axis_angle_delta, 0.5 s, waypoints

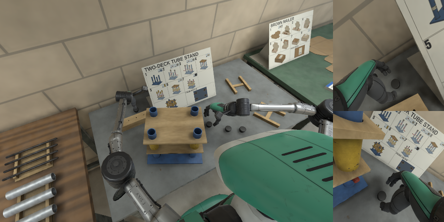R 504 -161 66, 0 14 -99, 100 1 0, 54, tips 15 12 124, 24 81 125, 7 81 125, -10 40 66, -22 39 60. L 792 178 63, 0 -13 -99, -100 0 0, 54, tips 15 -12 124, 24 -81 125, 6 -81 125, -10 -40 66, -21 -39 59. Base. Camera 157 236 770, 57 -23 -79, -43 -90 -4

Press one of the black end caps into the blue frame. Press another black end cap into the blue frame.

right position: 0.0 0.0 -4.0; rotation: 0.86 0.52 0.00 0.5; gripper: 5.3; thumb: 0.0 0.0 0.0; index: 0.0 0.0 0.0; ring: 0.0 0.0 0.0; little: 0.0 0.0 0.0
left position: 0.3 -0.2 -3.8; rotation: 0.04 -0.99 -0.15 0.1; thumb: 0.0 0.0 0.0; index: 0.0 0.0 0.0; middle: 0.0 0.0 0.0; ring: 0.0 0.0 0.0; little: 0.0 0.0 0.0
base: 0.0 0.0 0.0
